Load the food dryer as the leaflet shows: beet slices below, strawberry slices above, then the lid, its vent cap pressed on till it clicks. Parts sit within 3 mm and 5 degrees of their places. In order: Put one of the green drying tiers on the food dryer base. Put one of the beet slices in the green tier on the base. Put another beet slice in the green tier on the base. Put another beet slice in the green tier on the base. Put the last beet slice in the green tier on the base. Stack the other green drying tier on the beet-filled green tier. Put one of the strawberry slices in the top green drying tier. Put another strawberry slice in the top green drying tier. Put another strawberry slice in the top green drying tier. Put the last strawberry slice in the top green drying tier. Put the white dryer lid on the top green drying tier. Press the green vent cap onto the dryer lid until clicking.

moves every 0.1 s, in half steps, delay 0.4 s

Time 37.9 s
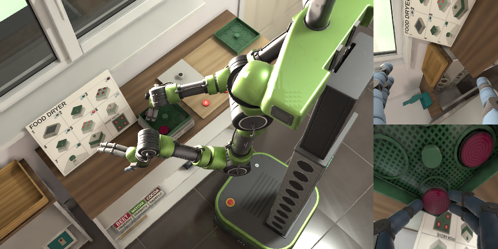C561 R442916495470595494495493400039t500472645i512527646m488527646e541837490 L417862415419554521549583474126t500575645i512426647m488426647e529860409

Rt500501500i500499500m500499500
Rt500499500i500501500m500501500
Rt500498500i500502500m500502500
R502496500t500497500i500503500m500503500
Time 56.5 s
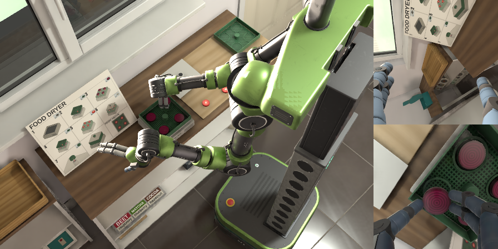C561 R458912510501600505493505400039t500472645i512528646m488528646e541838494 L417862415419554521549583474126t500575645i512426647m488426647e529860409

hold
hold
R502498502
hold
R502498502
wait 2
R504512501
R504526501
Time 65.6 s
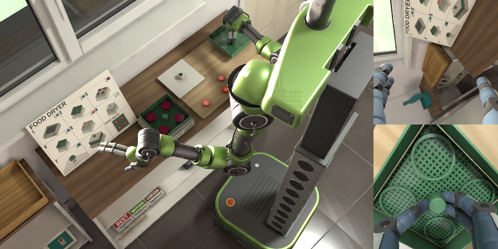C561 R538922605500600501495501400018t500483644i512517646m488518646e588857517 L417862415419554521549583474126t500575645i512426647m488426647e529860409

R408474375
R408478375
R408478375
R408480377
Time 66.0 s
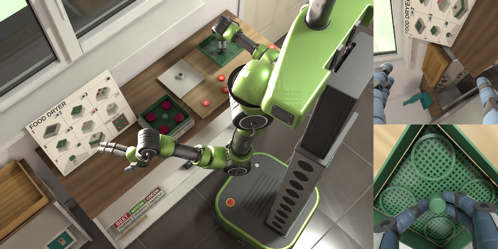C561 R525917586500600501495501400017t500483644i512517646m488518646e588858510 L417862415419554521549583474126t500575645i512426647m488426647e529860409

R408480375
R410482374
R410484374
R408484375
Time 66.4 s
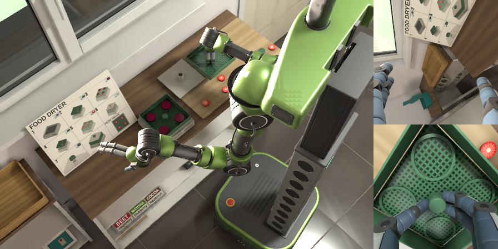C561 R510913567500600501495501400017t500483644i512517646m488518646e585858506 L417862415419554521549583474126t500575645i512426647m488426647e529860409

R408486375
R408486375
R410488374
R410490374498502500500
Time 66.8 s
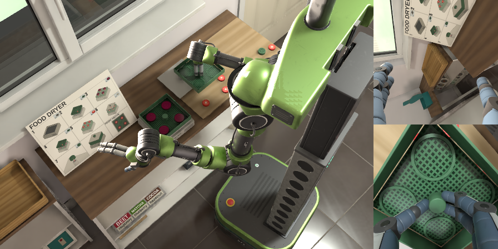C561 R496911547500600501495501400017t500483644i512517646m488518646e578857504 L417862415419554521549583474126t500575645i512426647m488426647e529860409

R410492374
R410494376
R413496380
R418498387
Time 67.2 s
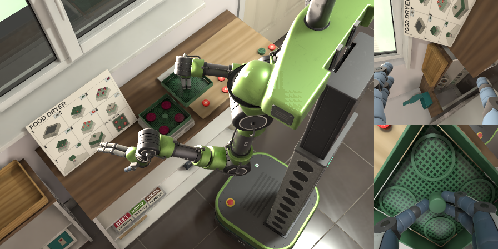C561 R482909528500600501495501400017t500483644i512517646m488518646e567853501 L417862415419554521549583474126t500575645i512426647m488426647e529860409

R431498405
R448498425
R471498454
R486498476
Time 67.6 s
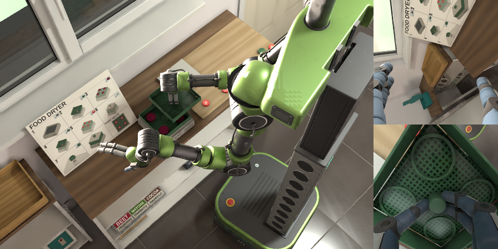C561 R467909508501600500494500400017t500483644i512517646m488518646e552846495 L417862415419554521549583474126t500575645i512426647m488426647e529860409

hold
hold
hold
hold
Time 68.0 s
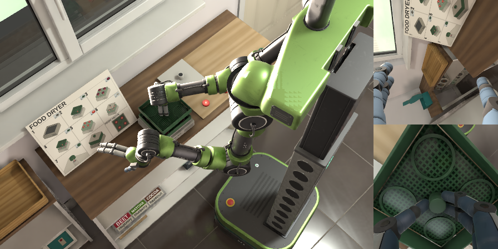C561 R458909495501600500494500400017t500483644i512517646m488518646e541837489 L417862415419554521549583474126t500575645i512426647m488426647e529860409

Rt500509497i500491497m500491497
hold
R504498501
R505498503
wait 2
